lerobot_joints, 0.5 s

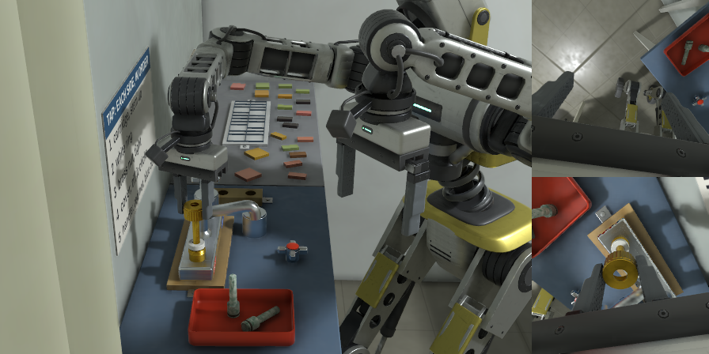R joints 103 23 -98 74 -78 90 -161, 524 -110 144, 0 0 -100, 53 -85 0, 38. L joints 127 43 -104 73 113 -109 30, 477 293 317, 0 0 -100, 0 -100 0, 110. Torso joints 335. Base. Camera 1023 858 728, -50 -75 -43, -83 56 0
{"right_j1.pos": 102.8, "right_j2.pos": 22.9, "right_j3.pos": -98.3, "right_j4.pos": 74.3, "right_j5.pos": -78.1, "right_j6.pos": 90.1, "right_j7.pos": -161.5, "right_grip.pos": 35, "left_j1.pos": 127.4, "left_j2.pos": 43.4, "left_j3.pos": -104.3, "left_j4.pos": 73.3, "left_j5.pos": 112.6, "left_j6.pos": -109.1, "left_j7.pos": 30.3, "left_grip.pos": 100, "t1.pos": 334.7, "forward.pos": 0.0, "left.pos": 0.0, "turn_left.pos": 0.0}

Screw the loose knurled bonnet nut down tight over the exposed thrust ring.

{"right_j1.pos": 98.5, "right_j2.pos": 23.1, "right_j3.pos": -101.7, "right_j4.pos": 75.7, "right_j5.pos": -80.5, "right_j6.pos": 83.9, "right_j7.pos": -160.7, "right_grip.pos": 26, "left_j1.pos": 127.4, "left_j2.pos": 43.5, "left_j3.pos": -104.3, "left_j4.pos": 73.4, "left_j5.pos": 112.6, "left_j6.pos": -109.0, "left_j7.pos": 30.4, "left_grip.pos": 100, "t1.pos": 335.4, "forward.pos": -0.2, "left.pos": 0.0, "turn_left.pos": 0.0}
